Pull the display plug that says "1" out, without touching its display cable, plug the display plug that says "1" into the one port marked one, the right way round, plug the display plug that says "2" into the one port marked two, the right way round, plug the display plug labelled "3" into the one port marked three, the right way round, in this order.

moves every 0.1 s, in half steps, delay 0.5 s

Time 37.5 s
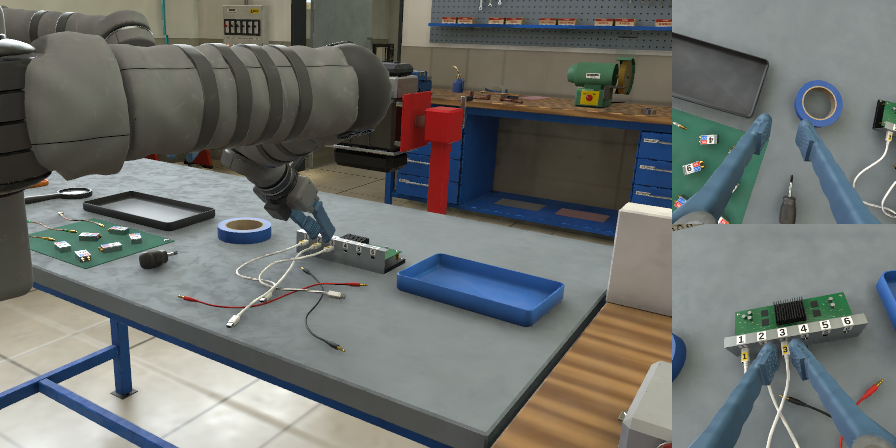C516 R497590538542568560582501442014e506516430 L428564572522584549591501458030e331506546

R488488479
R494494491
hold
hold
hold
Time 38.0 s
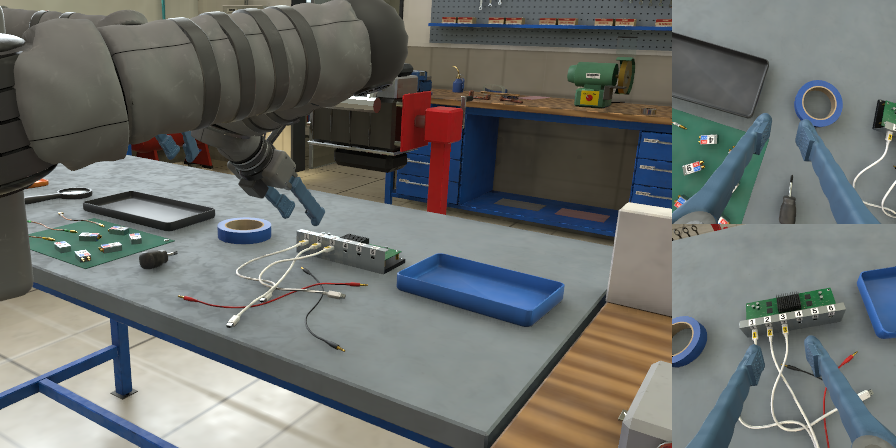C516 R489580527542568561582501442050e509506425 L428564572522584549591501458030e331506546

hold
hold
hold
hold
hold
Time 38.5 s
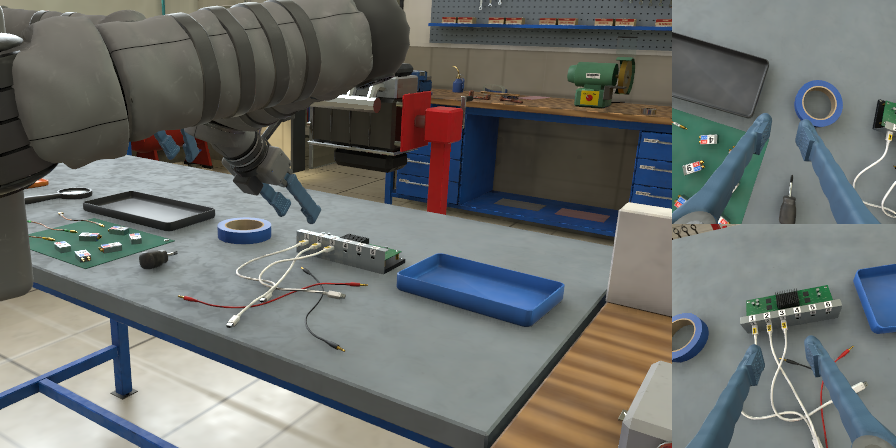C516 R488579525542568560582501442050e509505425 L428564572521584549591501458030e331506546

hold
hold
hold
hold
hold
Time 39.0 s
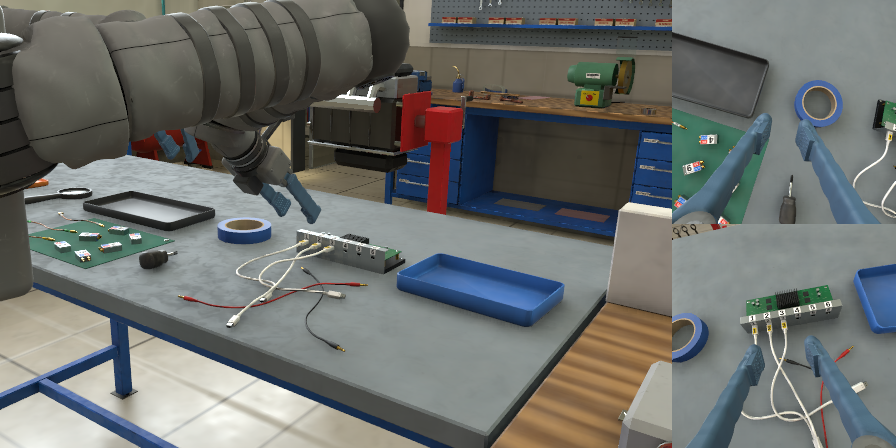C516 R488579526542568560582501442050e509505425 L428564572521584549591501458030e331506546

done
